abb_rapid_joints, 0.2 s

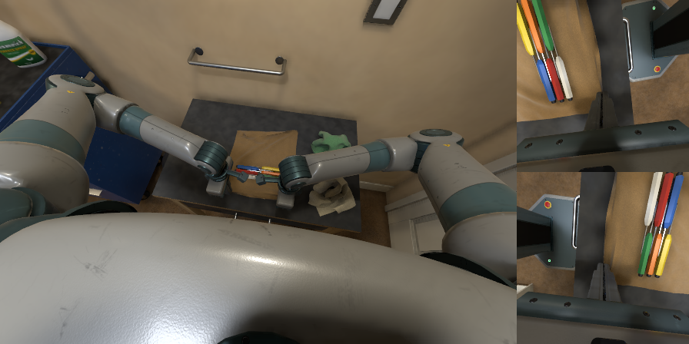R joints 58 23 -105 128 50 -87 22, 324 -42 773, 0 3 -100, 100 -4 0, 2. L joints 65 39 -114 134 48 -76 11, 330 161 773, -1 -3 -100, -100 4 1, 2. Torso joints 769. Base. Camera 113 10 1471, 41 6 -91, 15 -99 0
T_ROB_R: MoveAbsJ [58.4,22.6,-105.0,128.0,49.5,-86.6,22.2], vmax, fine, tool0;
T_ROB_R: g_MoveTo 1.7;
T_ROB_L: MoveAbsJ [65.5,39.5,-114.1,134.1,47.6,-75.8,11.2], vmax, fine, tool0;
T_ROB_L: g_MoveTo 2.1;
Set_torso [769.0];
Set_base [0.0,0.0,0.0];

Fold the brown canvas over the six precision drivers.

T_ROB_R: MoveAbsJ [58.4,22.6,-105.1,128.0,49.3,-86.6,22.2], vmax, fine, tool0;
T_ROB_R: g_MoveTo 2.8;
T_ROB_L: MoveAbsJ [65.3,39.5,-114.2,133.8,47.2,-75.5,11.1], vmax, fine, tool0;
T_ROB_L: g_MoveTo 3.0;
Set_base [0.1,0.0,0.0];
